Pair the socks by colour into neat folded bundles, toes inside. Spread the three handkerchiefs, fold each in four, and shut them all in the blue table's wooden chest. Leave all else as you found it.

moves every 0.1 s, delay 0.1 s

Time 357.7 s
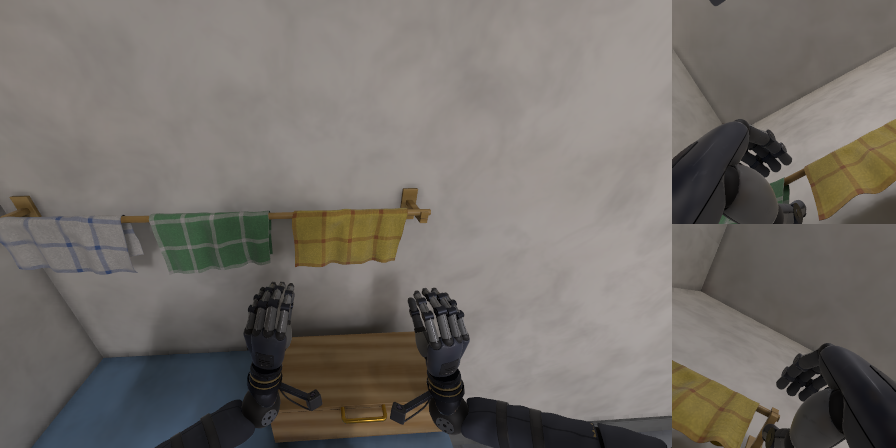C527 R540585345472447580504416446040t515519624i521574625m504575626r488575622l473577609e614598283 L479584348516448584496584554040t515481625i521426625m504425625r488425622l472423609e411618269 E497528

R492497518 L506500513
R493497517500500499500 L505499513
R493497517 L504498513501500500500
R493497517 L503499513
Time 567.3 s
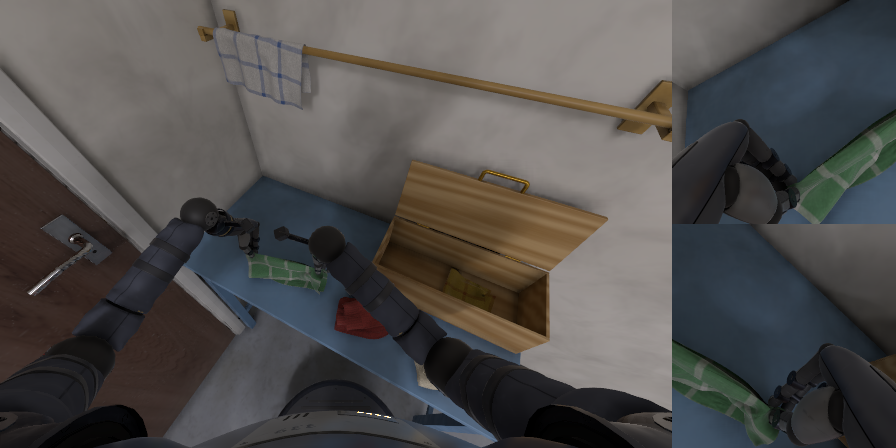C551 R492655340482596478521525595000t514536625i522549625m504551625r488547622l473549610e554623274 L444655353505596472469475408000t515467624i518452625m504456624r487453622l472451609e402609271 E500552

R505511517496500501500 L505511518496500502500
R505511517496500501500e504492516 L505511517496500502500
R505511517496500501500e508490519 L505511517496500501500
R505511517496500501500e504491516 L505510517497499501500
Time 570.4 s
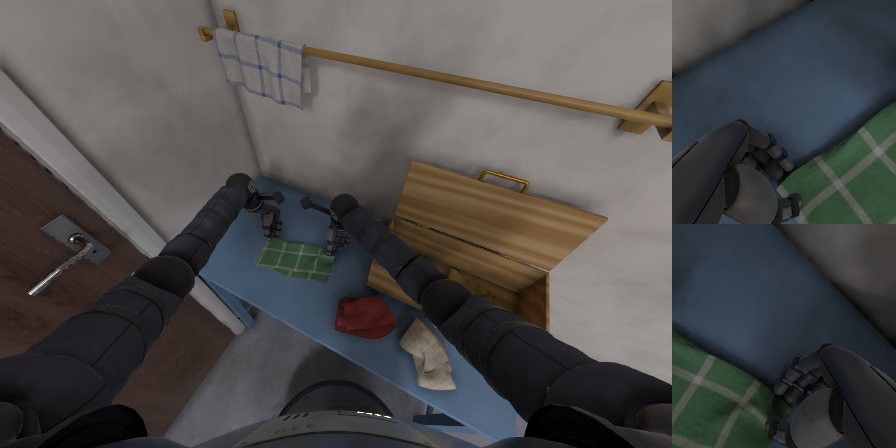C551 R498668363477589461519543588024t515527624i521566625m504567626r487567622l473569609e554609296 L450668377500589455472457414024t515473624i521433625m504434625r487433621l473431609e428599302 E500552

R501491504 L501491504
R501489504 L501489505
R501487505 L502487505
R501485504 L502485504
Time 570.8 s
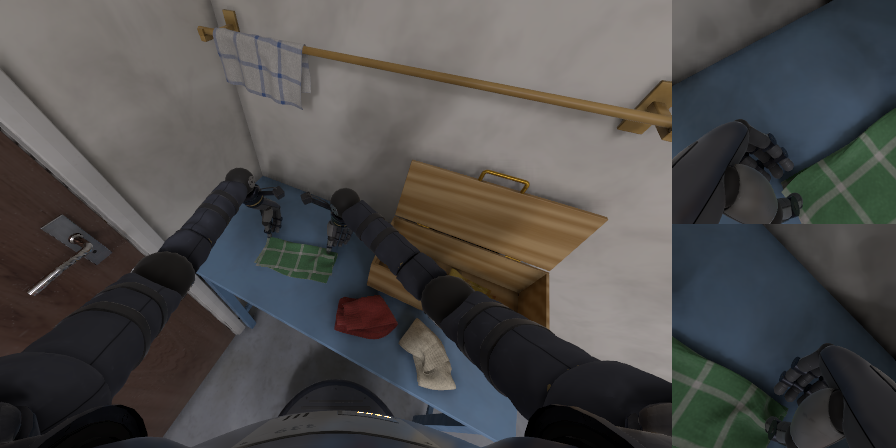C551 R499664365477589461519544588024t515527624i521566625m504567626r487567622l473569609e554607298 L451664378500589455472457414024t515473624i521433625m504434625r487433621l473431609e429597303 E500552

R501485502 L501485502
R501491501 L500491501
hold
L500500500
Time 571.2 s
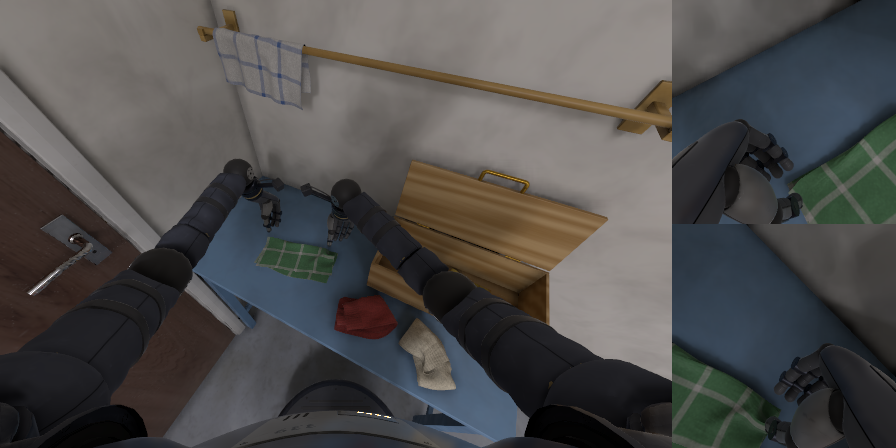C551 R499659366477589461519543588024t515527624i521566625m504567626r487567622l473569609e555606299 L451659380500589455472457414024t515473624i521433625m504434625r487433621l473431609e428596304 E500552

hold
Rt500496500i500505500m500504500r500504500l500504500
R500500498502500499500t500494500i500506500m500506500r500506500l500506500 L498496499501500500500
R499499496504500498500t500495500 L497492499503501500500
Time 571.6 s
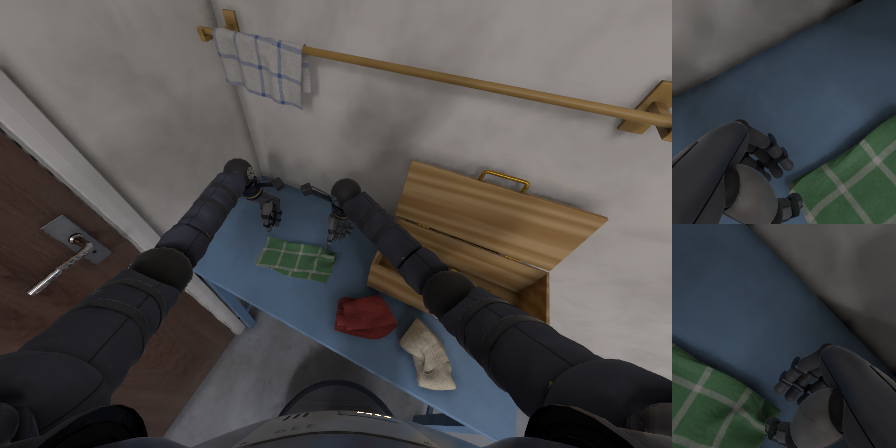C551 R499659366477589461519543588028t515525624i521569625m504569626r487569622l473571609e555607298 L451659379500589455472457414024t515473624i521433625m504434625r487433621l473431609e427597303 E500552

R499499494506499496500 L495488499506501499500
R499499493508499495500 L494485498508502498500
R498499493509499495500 L492484497508502498500
R498500492509499495500 L492485497508502498500
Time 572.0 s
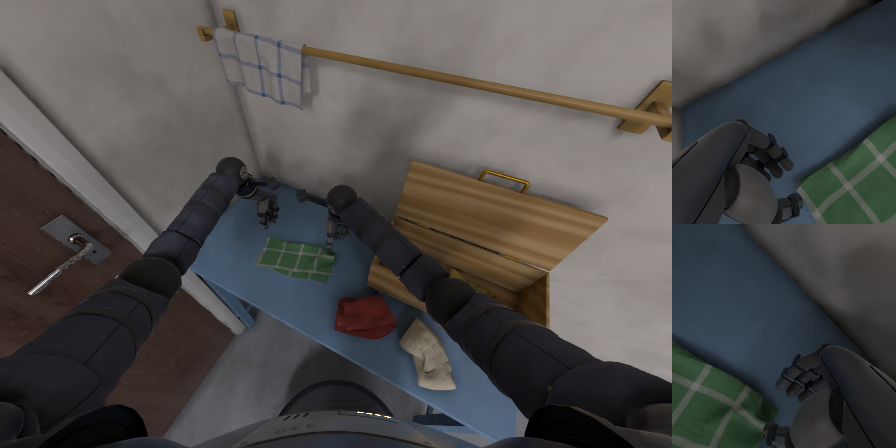C551 R499659364483594471521533592036t515522624i521572625m504573626r487573622l473575609e557610295 L449653379500593464469466411024t515473624i521433625m504434625r487433621l473431609e420600298 E500552

R499500492509500495500 L492487497508502498500
R499501492509500495500 L492488496508502497500
R497502491510499495500 L492488496509502497500
R496505489510499495500 L492490495509502497500
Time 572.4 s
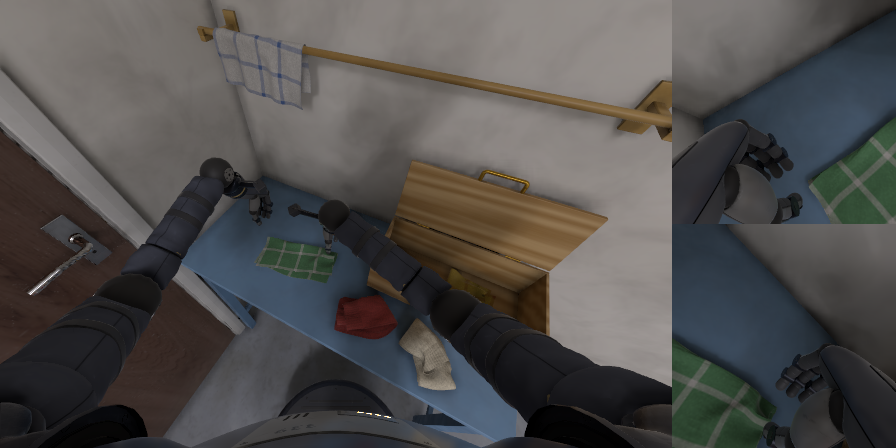C551 R499659361491598485522517596036t515521624i521572625m504573626r487573622l473575609e559614290 L445648378503597476465479409024t515473624i521433625m504434625r487433621l473431609e413603291 E500552

R497509489510500494500 L492491494509502497500
R498513490509500494500 L492491494509503497500
R498514493506500496500 L491492494509503497500
R499514496e501502497 L491493493509503496500
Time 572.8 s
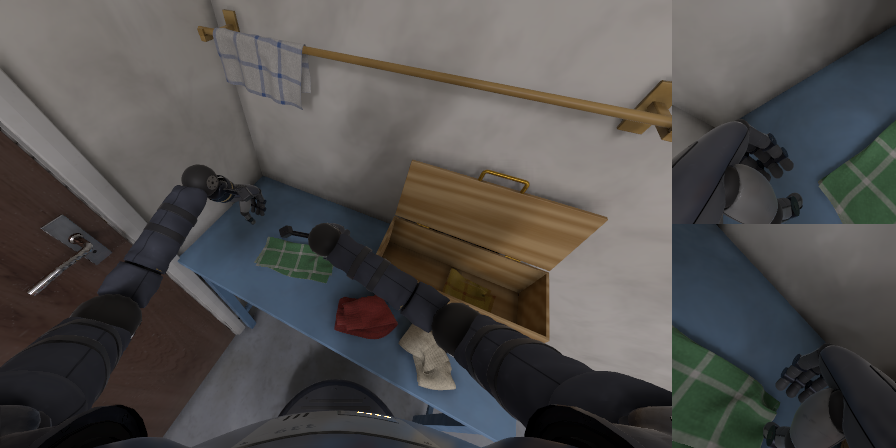C551 R498664357499600499522501598036t515521624i521572625m504573626r487573622l473575609e559617286 L442644376506599491461494408024t515473624i521433625m504434625r487433621l473431609e406605283 E500552

R499514499501500500500 L491494491509503496500
R501514500 L490495491510503496500
R500511499 L492496493508503497500
R500508500 L495497495505502498500
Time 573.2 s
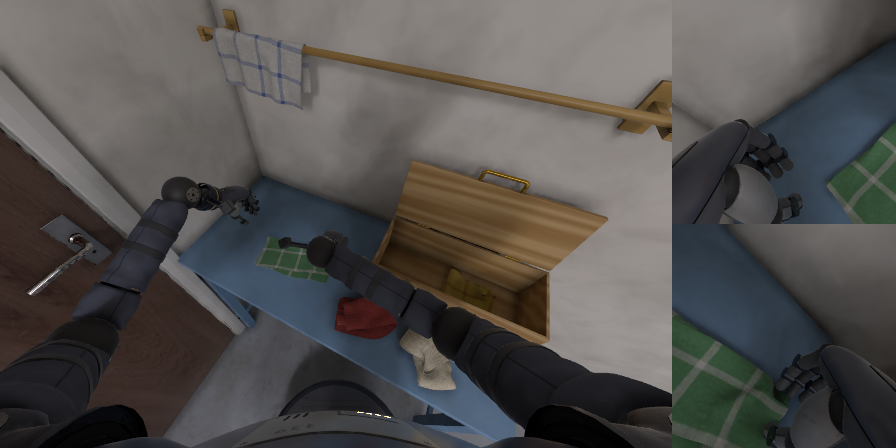C551 R498670357500600500522500598036t515521624i521572625m504573626r487573622l473575609e559617285 L438641373512599505457510410024t515473624i521433625m504434625r487433621l473431609e401607273 E500552

R500504500 L497499497503501498500
hold
R500500500
hold
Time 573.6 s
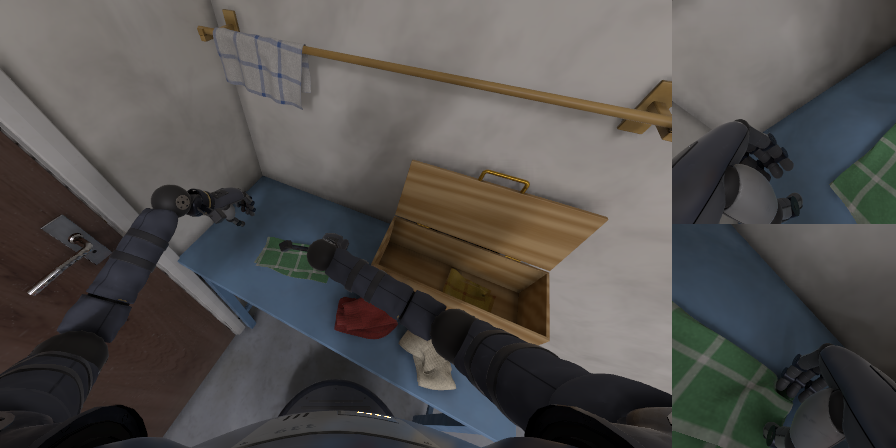C551 R497672357500600500522500598036t515521624i521572625m504573626r487573622l473575609e558617285 L437640372514599509456514411024t515473624i521433625m504434625r487433621l473431609e400607271 E500552

hold
R500501500
R500503500
R500503500
R500503500
hold
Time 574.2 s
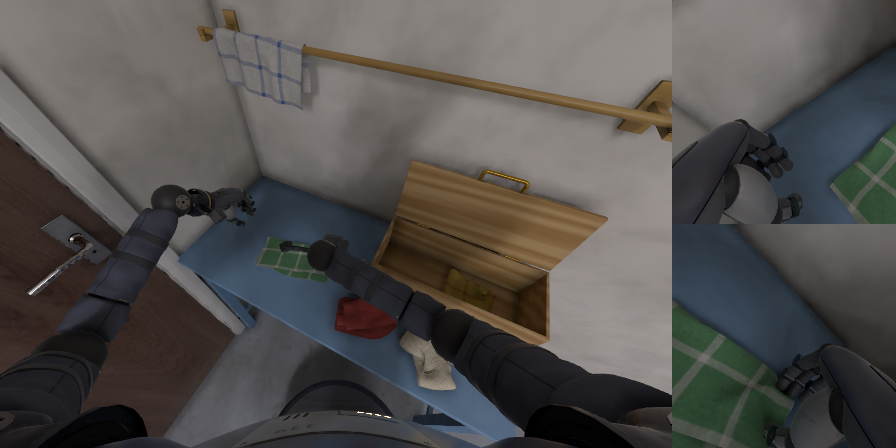C551 R497672357500600501522499598036t515521624i521572625m504572625r487573622l473575609e558617285 L437640372514599508456514411024t515473624i521433625m504434625r487433621l473431609e400607271 E500552

hold
R500503500
hold
R500503499
R500504499
hold
Ri499501500
Ri499501501
hold
Ri500500501
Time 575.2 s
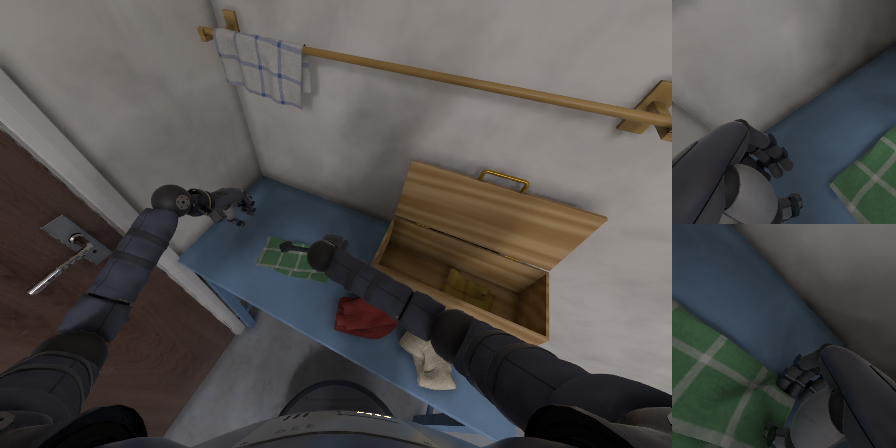C551 R497673357500600501522499598036t515521624i520572626m504572625r487573622l473575609e558617285 L437640372514599509456514411024t515473624i521433625m504434625r487433621l473431609e400607272 E500552

hold
Rm500501501
Ri501500500
R501504499500500500500m500502501
Rt501500501
Ri501501499
hold
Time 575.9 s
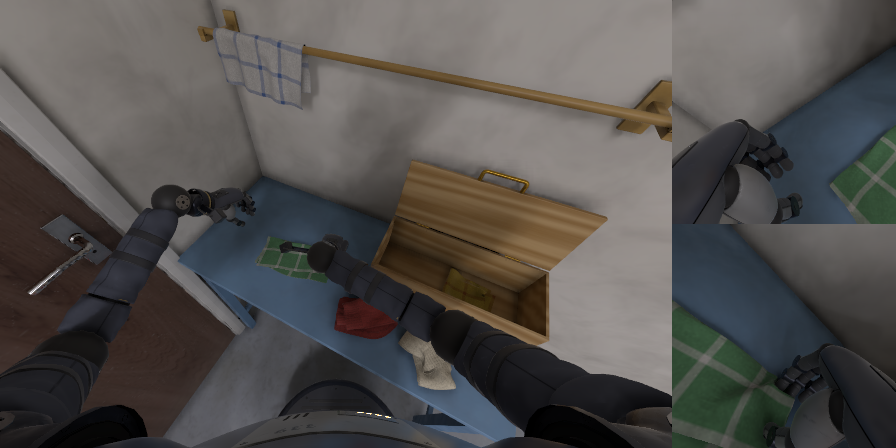C551 R497673357500600502522498598035t515522625i521573625m504572625r487573622l473575609e558618285 L437640373514599509456514411024t515473624i521433625m504434625r487433621l473431609e400607272 E500552

hold
Rt501499500
Ri499500500
R500504499t501490500i499509500m499511500r500509500l500508500
R500504498t501480499i499518500m499520499r500513500l500515500
R500504496t501478499i500515500m500522499r500513500
R500504496t501481499i500509500m500516499
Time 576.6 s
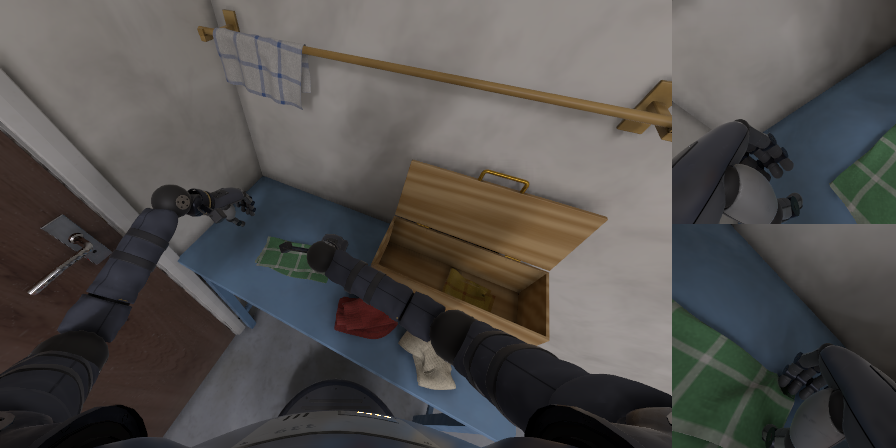C551 R497673357500600502522499598058t515512624i521585625m503586625r487583622l472587609e558618284 L437640372514599508456514411024t515473624i521433625m504434625r487433621l473431609e400607272 E500552

R500503496t501488498i500501500m501500500
R500503495t500493499i500498500m500494501
R500503495t500498500m500493501
R500503496t499501500m500496500
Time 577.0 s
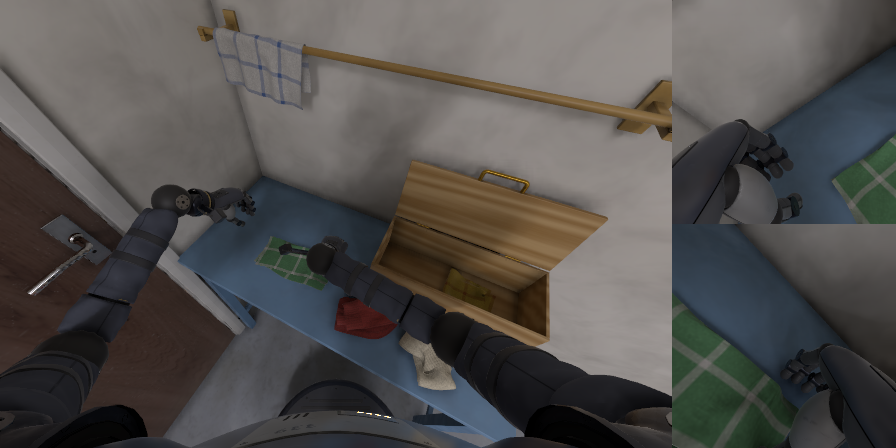C551 R497673355500600501522499598077t516497623i521588625m504591625r487588622l473590609e558618283 L437640372514599508456514411024t515473624i521433625m504434625r487433621l473431609e400607272 E500552

R500504496t499504500m500496500
R500504496t499504500
R500504496500500499500t499505501m500498500
Rt500505501
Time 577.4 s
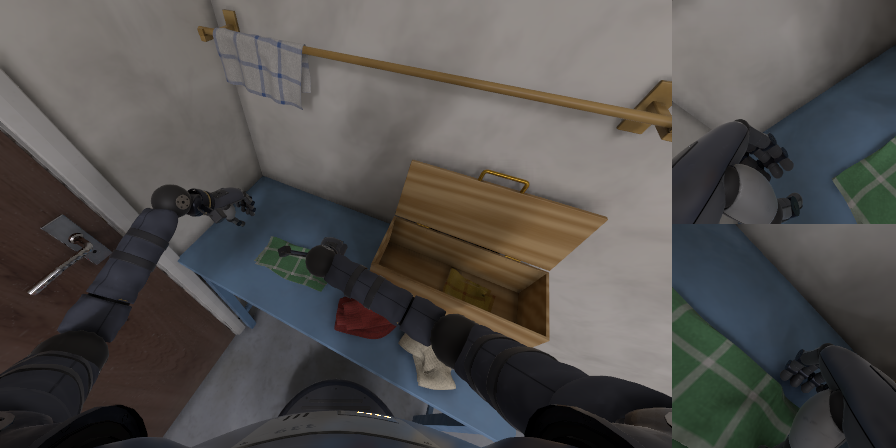C551 R496673354500600501522499598071t515501623i521588625m504587625r487588622l473590609e558619283 L437640372514599509456514411024t515473624i521433625m504434625r487433621l473431609e400607272 E500552

Rt500505501
Rm500501500
Rt500505500
Rt500505500
Rt500506500
Rt500506501
R500500501500500500500t500506501
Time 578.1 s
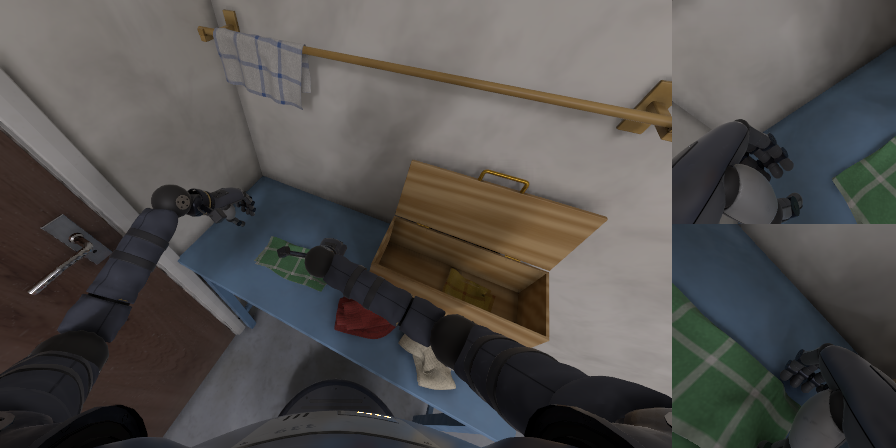C551 R496673354500600501522499598068t515504624i521588625m504587625r487588622l473590609e558619283 L437640373514599509456514411024t515473624i521433625m504434625r487433621l473431609e400607272 E500552

R500498501t500507501
R500495500501500499500
R500490499t500499500
R500485499t500497500
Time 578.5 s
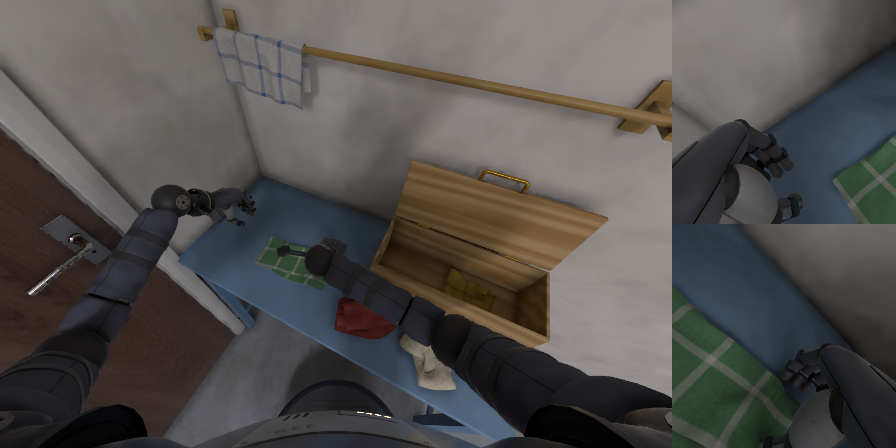C551 R496671353500600501522499598062t515510625i521588625m504587625r487588622l473590609e558619283 L437641372514599508456514411024t515473624i521433625m504434625r487433621l473431609e400607271 E500552

R501483500501499500500
R500483500500497500500t500498499
R500484500499495500500
R500483500500493500500t500499500
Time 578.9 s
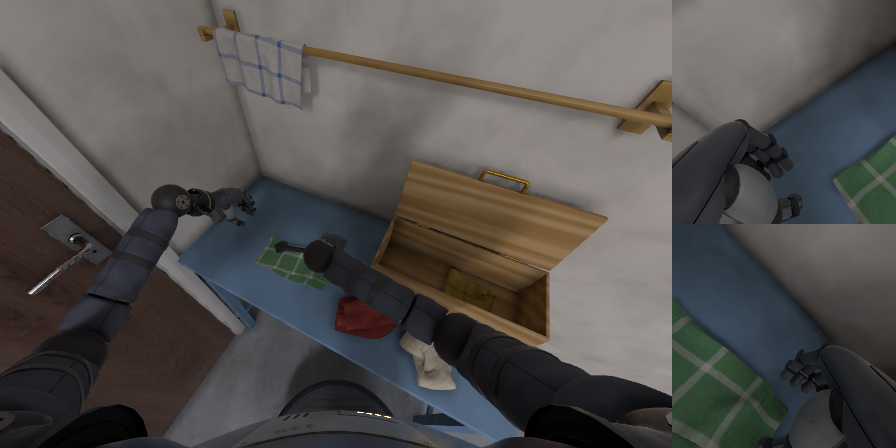C551 R496664353500600501519499598065t515507624i521588625m504587625r487588622l473590609e560618284 L437640372514599508456514411024t515473624i521433625m504434625r487433621l473431609e400607271 E500552

R501485500500493499500
R500489500499494500500
R500494500499496500500
R500498500500498500500
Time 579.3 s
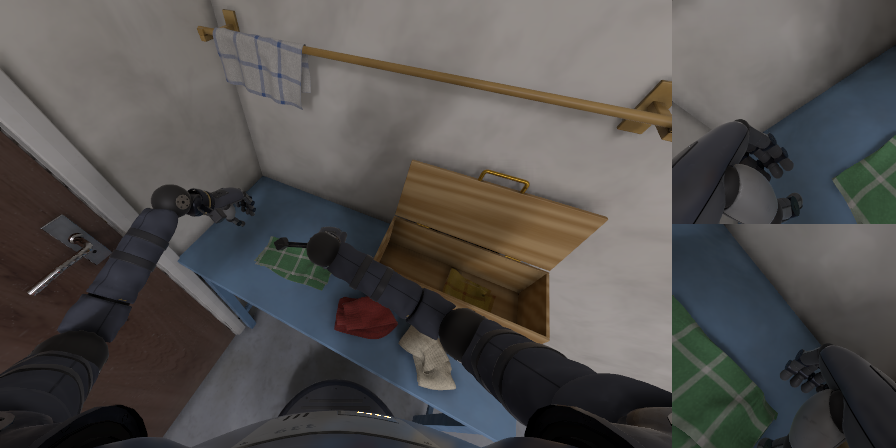C551 R496658353500600500509500600066t515506624i521588625m504587625r487588622l473590609e563617286 L437640372514599508456514411024t515473624i521433625m504434625r487433621l473431609e400607272 E500552

hold
hold
Ri500498500m500499500r500499500l500499500
R498498500500497500500t500505500i500494500m500495500r500495500l500495500
R496497501500494500500l500495500
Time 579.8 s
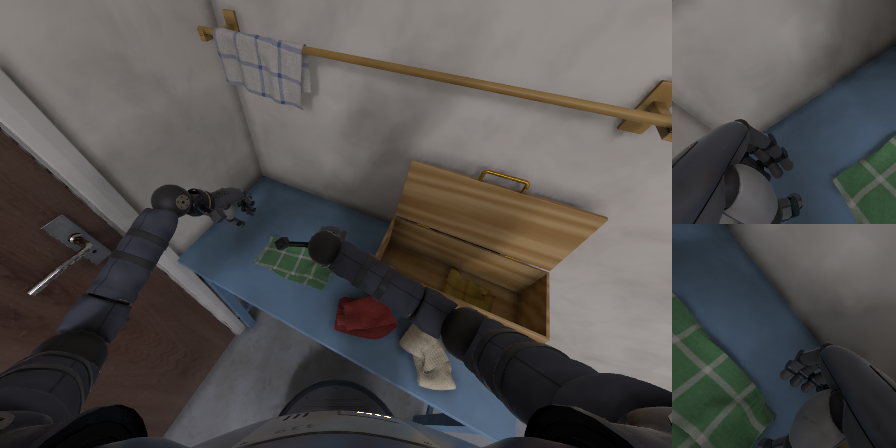C551 R496658353501600501508499600065t515506624i521586625m504587625r487587622l473589609e563617286 L437640372514599508456514411024t515473624i521433625m504434625r487433621l473431609e400607271 E500552

R494496502500490500500m500495500r500496500l500496500e505495507
R492495501500488500500i500498500m500499500e506494509
R492495501500487500500t500508499i500495500m500498500
R491496501499486500500t500503500i500498500m500499500
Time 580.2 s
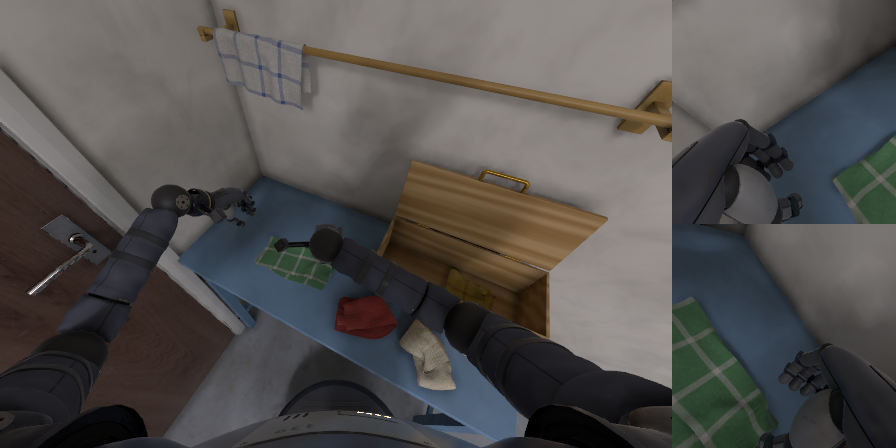C551 R493656354501600501492499600055t515511624i521581625m504582625r487582622l473584609e565615289 L437640372514599508456514411024t515473624i521433625m504434625r487433621l473431609e400607271 E500552

R491496501499486501500t500499500i500501500
R491498501500487501500t500497500
R491498501500487500500t500498500
R491498501500487500500
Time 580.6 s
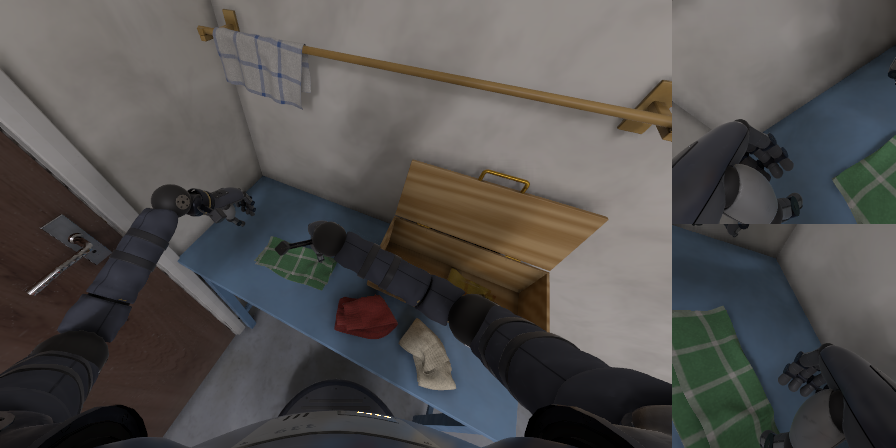C551 R489655354500600500471500596053t515513624i521581625m504581625r487582622l473584609e567612292 L437640372514599508456514411024t515473624i521433625m504434625r487433621l473431609e400607271 E500552

R492499501500488500500
R492499501500488500500
R491499501500487501500
R491500501500487501500
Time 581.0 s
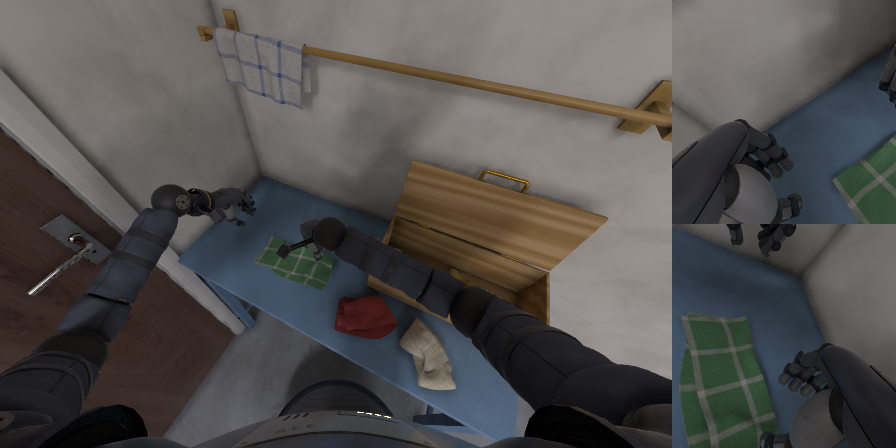C551 R485654355500600500453500588054t515512624i521581625m504581625r487582622l473584609e567610294 L437640372514599508456514411024t515473624i521433625m504434625r487433621l473431609e400607271 E500552

R491500501500488500500
R491500501500487500500
R490501501500486500500
R489502501500485500500
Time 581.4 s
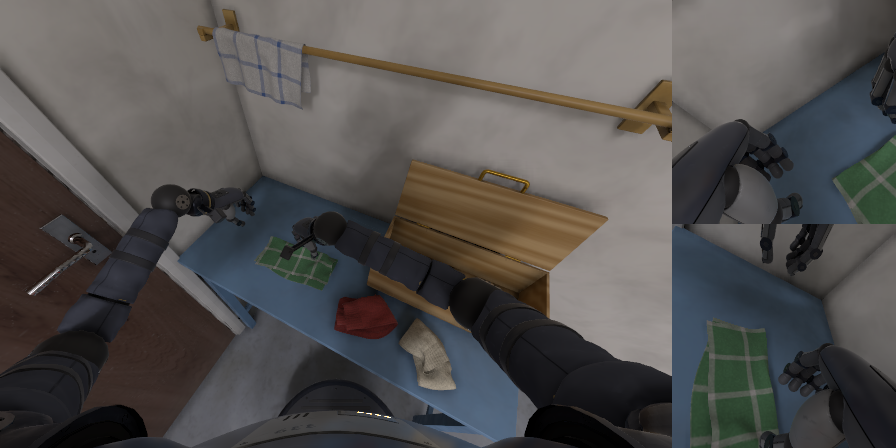C551 R481654355500600500436500577054t515512624i521581625m504581625r487582622l473584609e566607298 L437640372514599508456514411024t515473624i521433625m504434625r487433621l473431609e400607271 E500552

R488504500500484500500
R488506501500484501500
R488508500500484501500
R489508501500484500500
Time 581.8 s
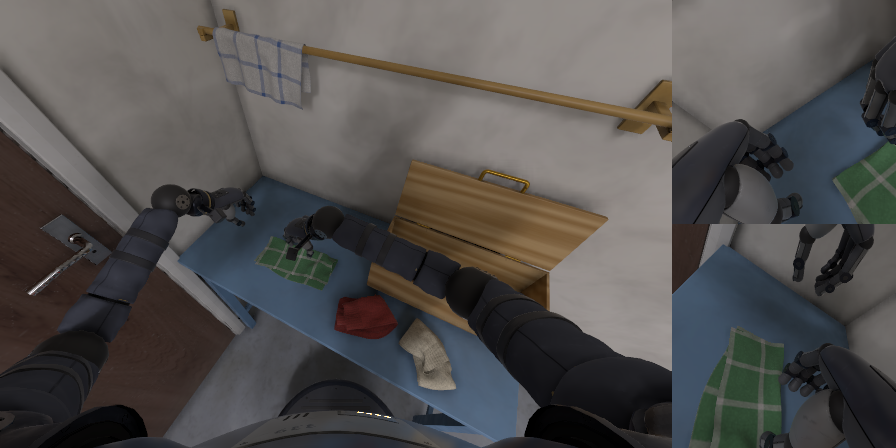C551 R475657355500600500419500559054t515512624i521581625m504581625r487582622l473584609e563604301 L437640372514599508456514411024t515473624i521433625m504434625r487433621l473431609e400607271 E500552

R490510501500485500500
R492511500500488501500
R494512500500491501500
R496512500500494500500
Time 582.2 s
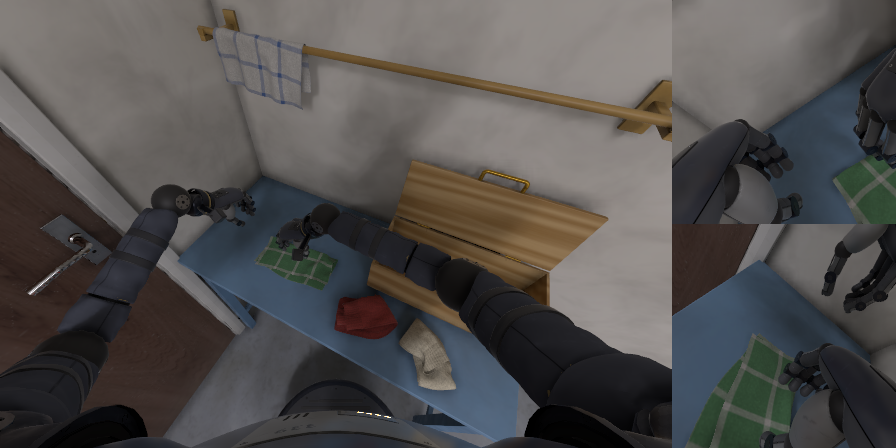C551 R471661356499600500409500541054t515512624i521581625m504581625r487582622l473584609e558602303 L437640372514599508456514411024t515473624i521433625m504434625r487433621l473431609e400607271 E500552

R499516500500497500500
R499518500
R500516499e495501498
R501513500
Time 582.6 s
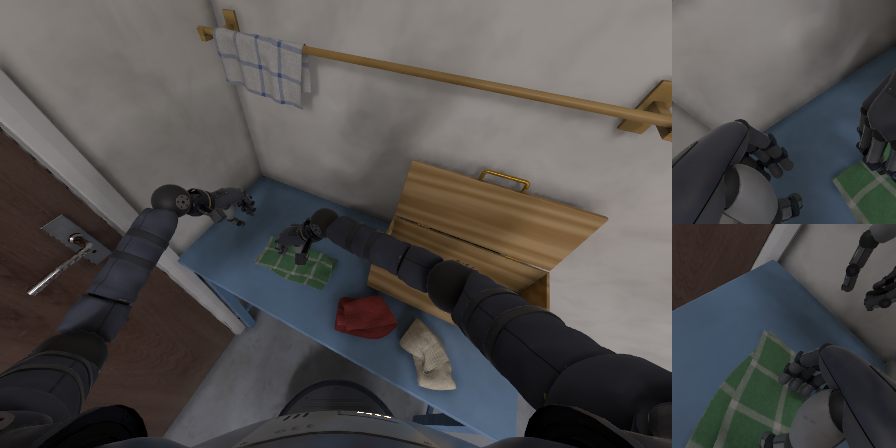C551 R470668356499600500407499537054t515512624i521581625m504581625r487582622l473584609e555603302 L437640372514599508456514411024t515473624i521433625m504434625r487433621l473431609e400607271 E500552

R501507500
hold
hold
R500500500
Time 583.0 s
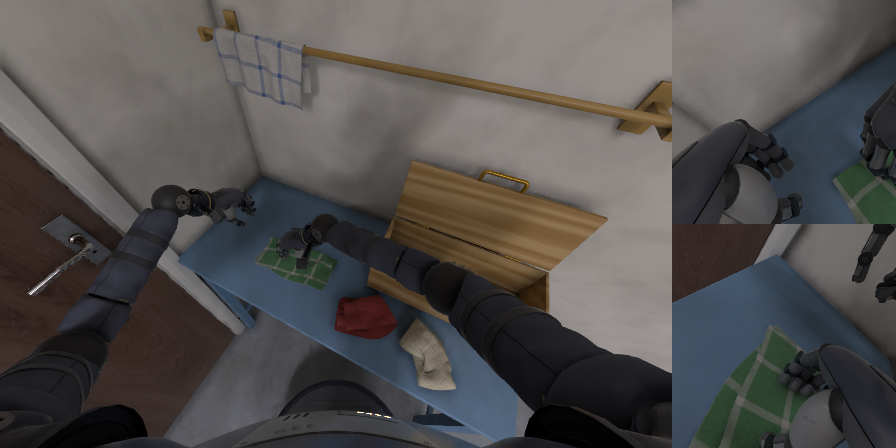C551 R470671356499600500407499537054t515512624i521581625m504581625r487582622l473584609e555603302 L437641372514599508456514411024t515473624i521433625m504434625r487433621l473431609e400607271 E500552

hold
R500502500
R501503500501500499500
R501502499
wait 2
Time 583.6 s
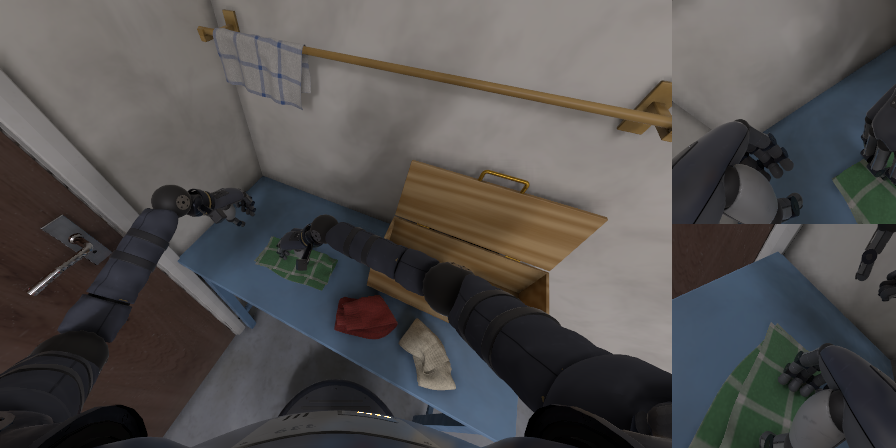C551 R471672355500600501407500537054t515512624i521581625m504581625r487582622l473584609e554604301 L437641372514599508456514411024t515473624i521433625m504434625r487433621l473431609e400607271 E500552

hold
R500501501
R500503501
R500504500
R500504499
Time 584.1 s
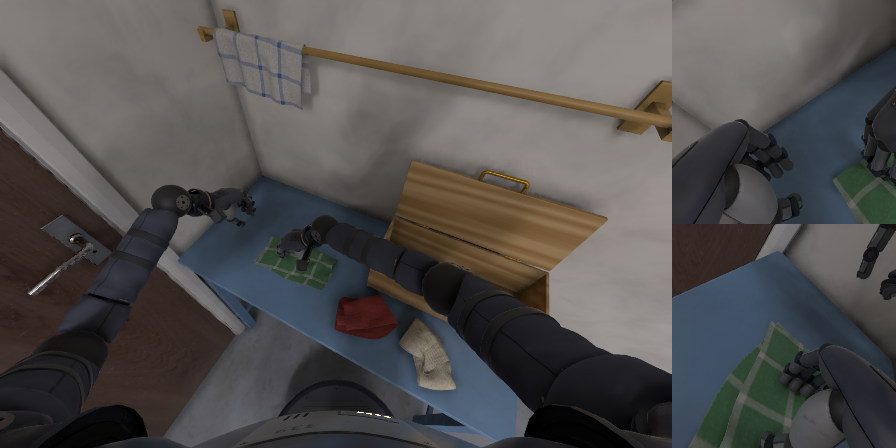C551 R471673356500600501407500537054t515512624i521581625m504581625r487582622l473584609e554604301 L437641372514599508456514411024t515473624i521433625m504434625r487433621l473431609e400607271 E500552

R501505499
hold
Rm500501500
Rm500501501
Ri501501501
Rt501502501
R501506499
R501506499m501502500
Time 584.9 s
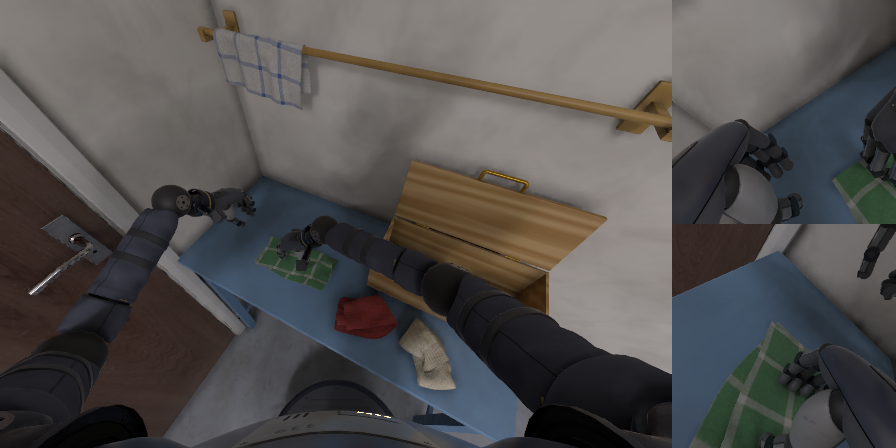C551 R470673356500600501407499537054t514511625i521581626m504581626r487582622l473584609e553604302 L437641373514599509456514411024t515473624i521433625m504434625r487433621l473431609e399607272 E500552

Ri500501500
hold
Rt502502499
Rt501502499i500499499r500496500l500497500
Rt501506500i500497500m499498500r500494500l500494500
Rt501509500i500495500m499497500r500494500l500494500
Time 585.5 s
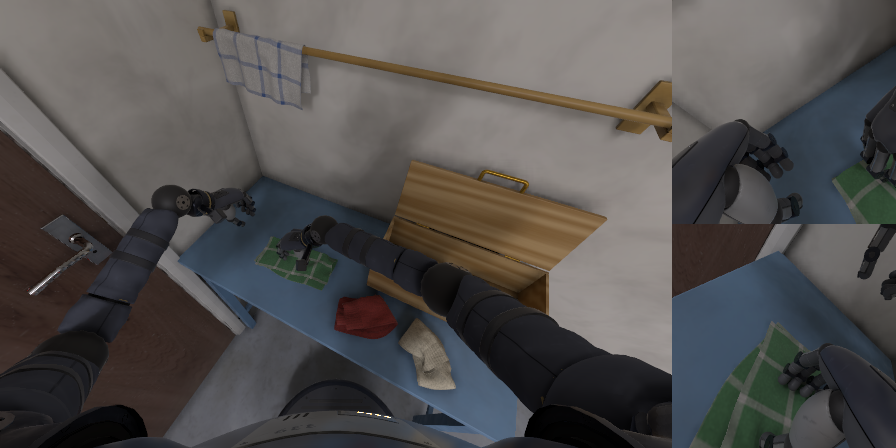C551 R470673356500600501407500537054t515512624i521580625m504582625r487579622l473581609e553604302 L437641372514599509456514411024t515473624i521433625m504434625r487433621l473431609e399607272 E500552

R501505499499500499500t501507500i500496500
Rt501505500m500498500r500497500l500498500
R502505500i500497500m500498500r500496500l500497500
Rt500501500m500498500
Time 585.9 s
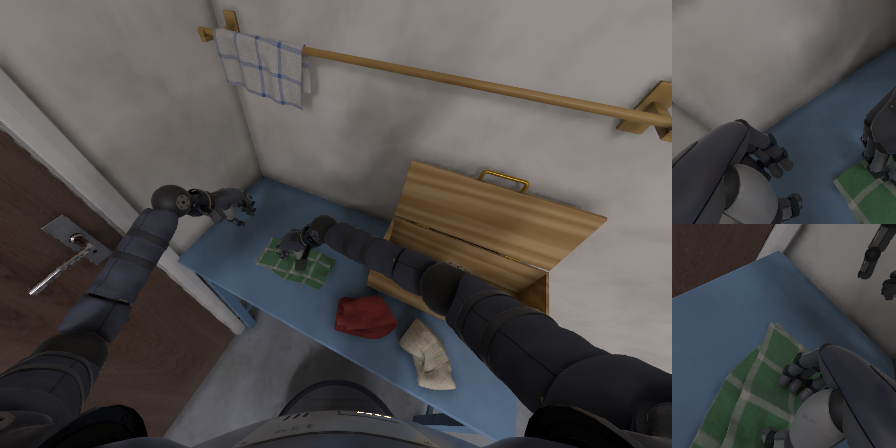C551 R470673356500600500407500537046t515517624i521578625m504579625r487574622l473576609e553603302 L437641372514599509456514411024t515473624i521433625m504434625r487433621l473431609e400607272 E500552

Rl500497500
Rr500499500
Rm500499500r500499500
hold
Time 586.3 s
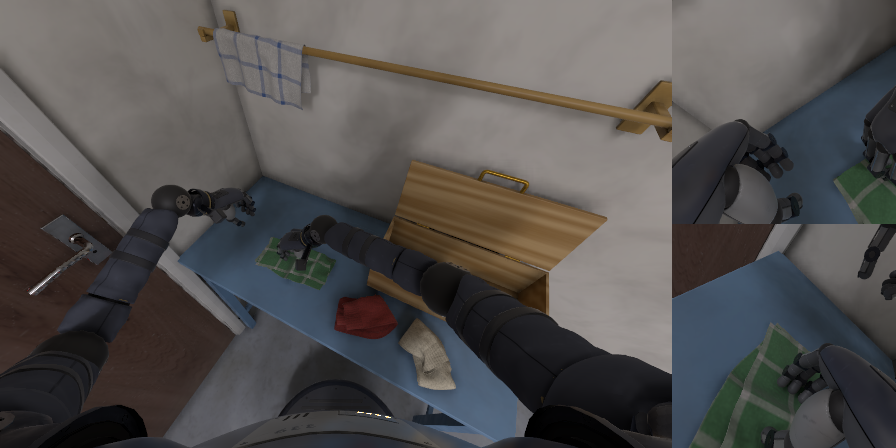C551 R470673356500600500407500537045t515517624i521577626m504577625r487572622l473573609e553603302 L437641372514599509456514411024t515473624i521433625m504434625r487433621l473431609e400607272 E500552

Rr500499500l500499500
R502506499t500505500i500495500m500498500
Rt501512498i500492499m500496499
Rt501520496i500488498m500494499r500499500
Rt501519496i500488498m500494499r500498500l500498500
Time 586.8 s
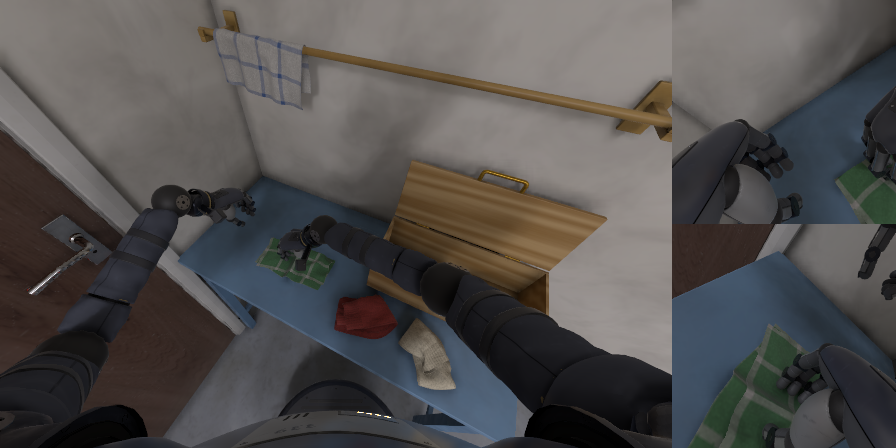C551 R470673356500600501407500537030t516527623i521571625m504573624r487571622l473573609e553604302 L437641372514599509456514411024t515473624i521433625m504434625r487433621l473431609e400607272 E500552

Rt501513497i500490499m500494500r500496500l500496500
Rt501508498i500493499m500495500r500495500l500495500
Rt500506499i500494499m500495500r500495500l500495500
R503505500i500495499m500496500r500495500l500495500
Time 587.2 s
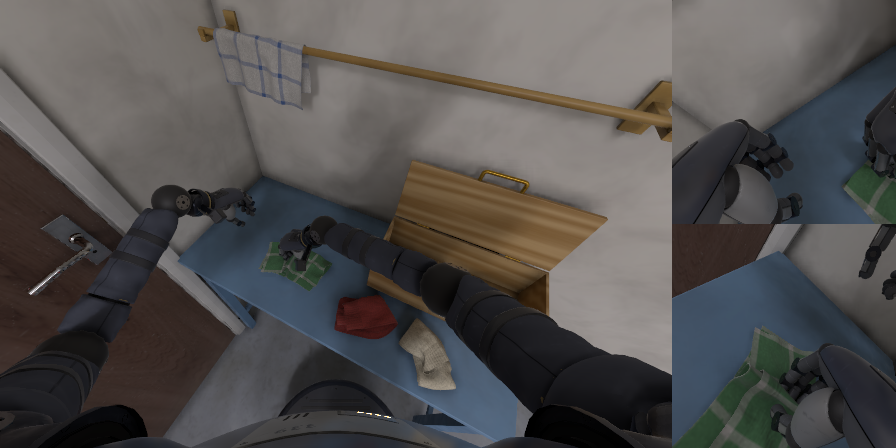C551 R470673356500600501407500537007t517541620i521560623m504565623r487565622l473568609e553604301 L437641372514599508456514411024t515473624i521433625m504434625r487433621l473431609e400607272 E500552

Rt500504499i500495499m500496500r500496500l500495500
R502505499500500500500t500504499m500497500r500496500l500496500
R502505499t500504499i500496500m500497500r500497500l500497500
Rt500505499i500496500l500498500
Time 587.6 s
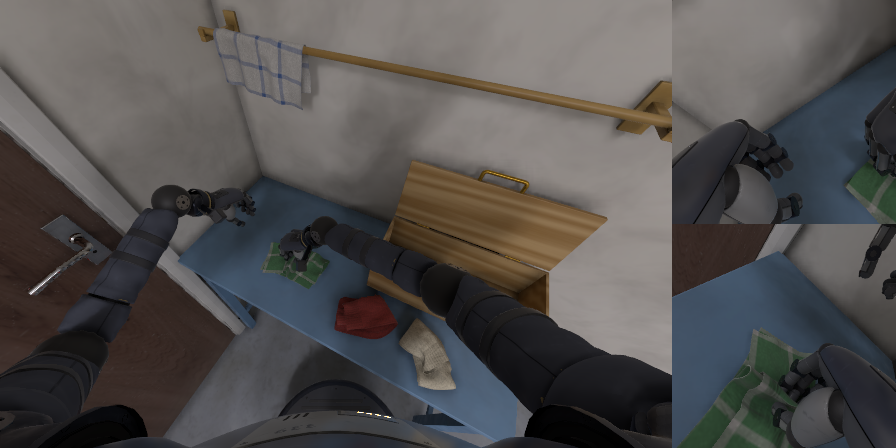C551 R470674356499600501407499537002t516543620i521558623m504561623r487560622l473562609e553604301 L437641372514599509456514411024t515473624i521433625m504434625r487433621l473431609e400607272 E500552

Ri500495499m500498500r500498500l500498500
R503506499t501506498i500494499m500497500r500497500l500498500
Rt501507498l500498500
Ri499493499l500498500
R503505499t500508497i499493498m500498500r500498500l500498500
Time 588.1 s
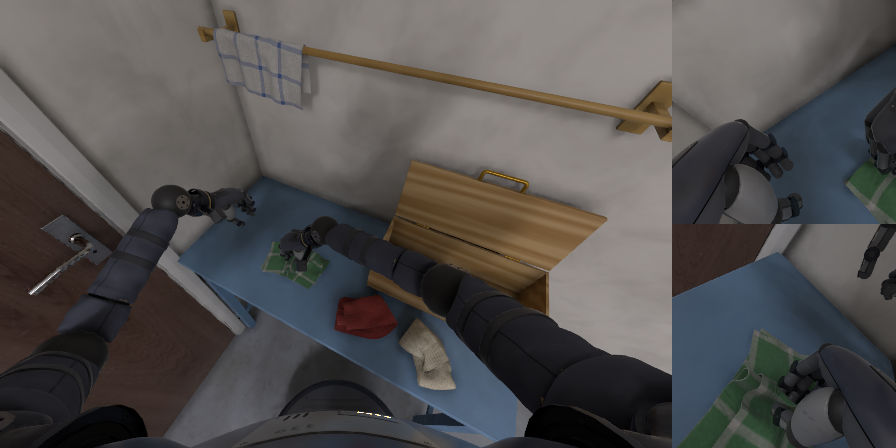C551 R470673356499600501407499537001t516542621i521557624m504558624r487557622l473559609e553604301 L437641373514599509456514411024t515473624i521433625m504434625r487433621l473431609e400607272 E500552

Rt500509497i499492498m500497500r500498500l500498500
Rr500498500l500498500
Rt501510496m500497499r500498500l500498500
Ri500491497m500497499
Rt501511496l500499500
hold
Rm501497499r500499500l500499500
Ri500490497
hold
Rm500496499
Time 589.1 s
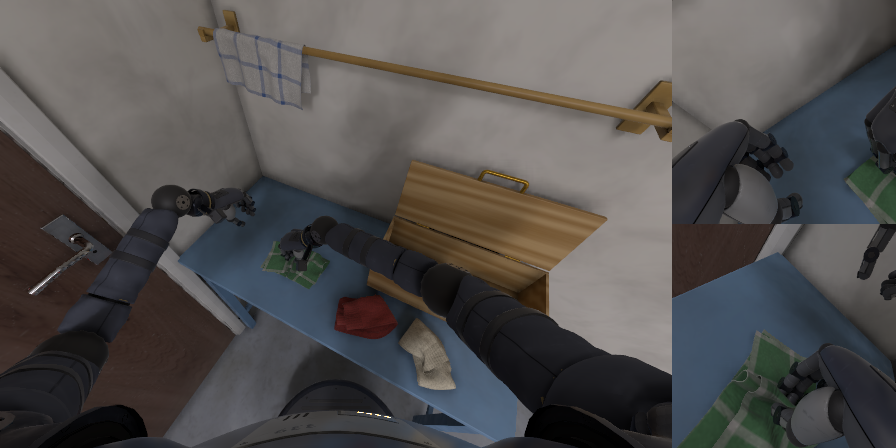C551 R470673356499600501407499537000t516542622i521557625m504557625r487553622l473555609e553604301 L437641372514599509456514411024t515473624i521433625m504434625r487433621l473431609e400607272 E500552

Rt501512496
Rr500499500l500499500
Rm500496498
R501501500500500500500t501514494i499488496m500495498
R502503499t501515494
R502504499r500499500l500499500
R502504498499500499500m500494497
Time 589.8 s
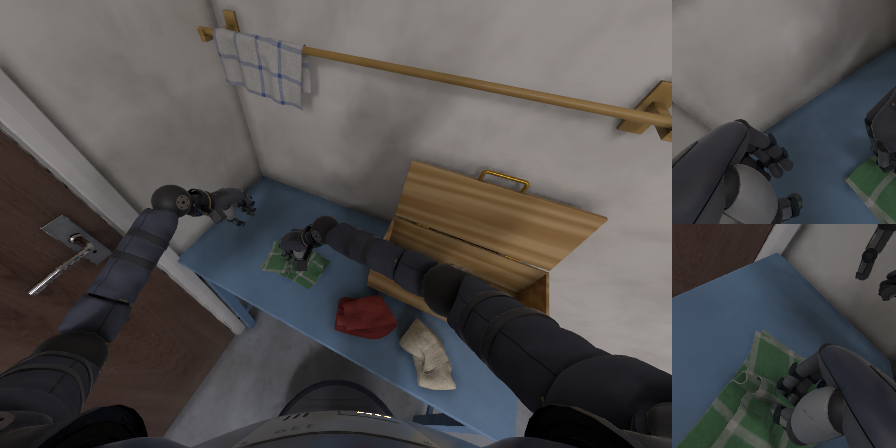C551 R470673356499600501407498537000t516542622i521557625m504557625r487552622l473554609e554604301 L437641372514599508456514411024t515473624i521433625m504434625r487433621l473431609e400607271 E500552

R502503499t501516493i499487495
hold
Rm501494498
hold
hold
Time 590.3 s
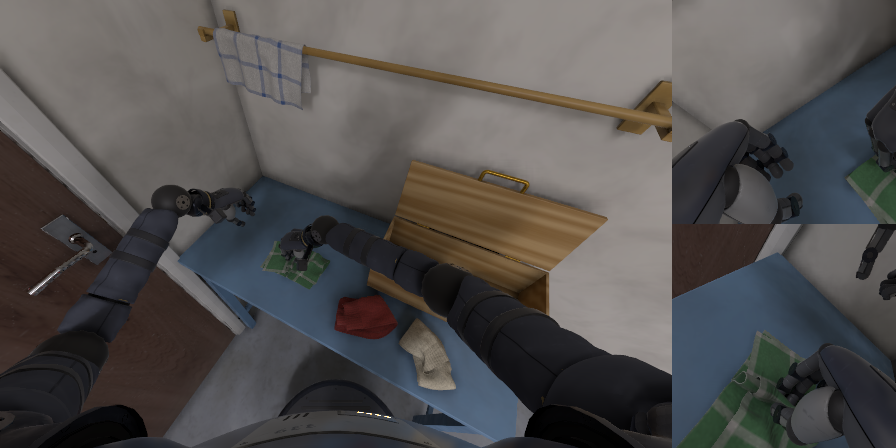C551 R470673356499600501407499537000t516542622i522557625m504556625r487551622l473553609e554604301 L437641372514599508456514411024t515473624i521433625m504434625r487433621l473431609e400607272 E500552

Rr500499500
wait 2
R501502499
R501501499
R501500499
R501499499
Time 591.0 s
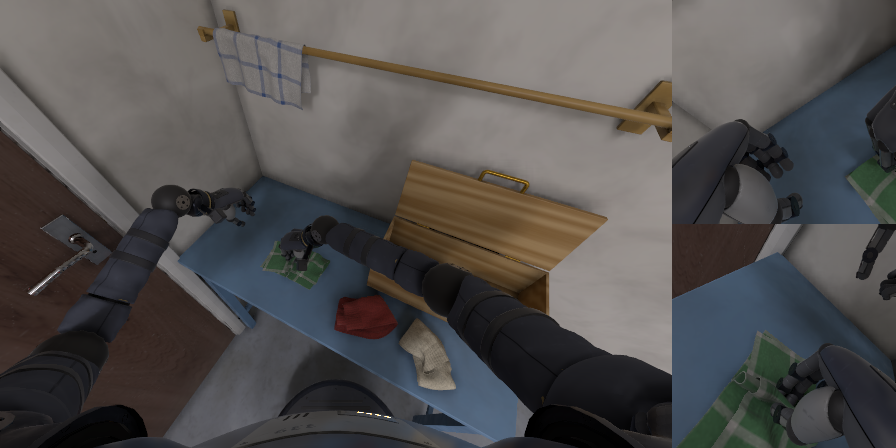C551 R471673356499600500407499537000t516542622i522557625m504556625r487550622l473553609e554604301 L437641372514599508456514411024t515473624i521433625m504434625r487433621l473431609e400607271 E500552

R501498500l500499500
R500498500
R500497500
R500495500
